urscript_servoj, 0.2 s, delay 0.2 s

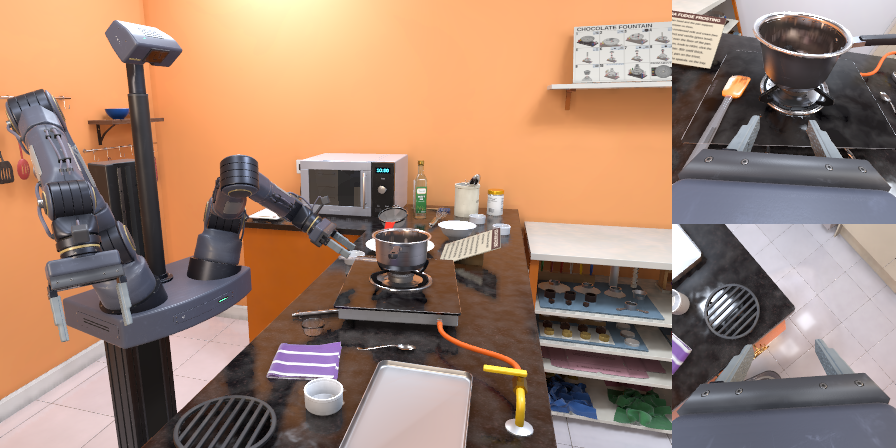R joints 33 0 5 109 -20 38 0, 409 -446 1070, 40 -15 -91, -34 -94 0, 88. L joints -42 74 -100 144 -42 -71 71, 414 361 994, 78 28 -56, 34 -94 0, 69. Torso joints 546. Base. Camera 1171 -870 1430, -53 81 -24, 84 54 -1
servoj([0.5815, -0.0087, 0.0919, 1.9063, -0.3468, 0.6604, -0.0055]) # right
rq_move(51) # right
servoj([-0.7367, 1.2985, -1.7476, 2.5048, -0.7322, -1.2317, 1.2441]) # left
rq_move(96) # left
set_torso([0.546])
set_base([0.000, 0.000, 0.0000])

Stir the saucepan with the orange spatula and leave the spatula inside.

servoj([0.5814, -0.0092, 0.0921, 1.9063, -0.3480, 0.6608, -0.0041]) # right
servoj([-0.3005, 1.0932, -1.8428, 2.5070, -0.9293, -1.6466, 0.9308]) # left
set_base([0.000, 0.000, 0.0004])
